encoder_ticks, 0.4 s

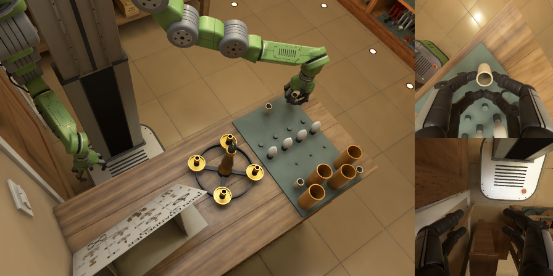R joints -8 -31 -9 104 159 76 73, 172 -184 702, 0 -1 -100, -8 100 -1, 70, tips 18 -43 147, 18 43 147, -18 43 147, -18 -43 147. L joints 56 34 32 20 147 104 -41, 400 666 932, 0 0 -100, 67 74 0, 20, tips 18 19 146, 18 -17 146, -18 -5 142, -18 5 142. Torso joints 827. Base. Camera 834 -142 2029, -37 31 -88, 53 85 8
1953,1690,1951,3235,3851,2909,2873,70,18,-43,147,18,43,147,-18,43,147,-18,-43,147,2681,2434,2415,2280,3721,3236,1585,20,18,19,146,18,-17,146,-18,-5,142,-18,5,142,827,0,0,2048

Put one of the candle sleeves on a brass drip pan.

1952,1690,1951,3235,3851,2909,2874,70,18,-43,147,18,43,147,-18,43,147,-18,-43,147,2596,2271,2627,2345,3634,3404,1608,5,18,2,140,18,7,136,-18,6,136,-18,-7,136,827,0,0,2048
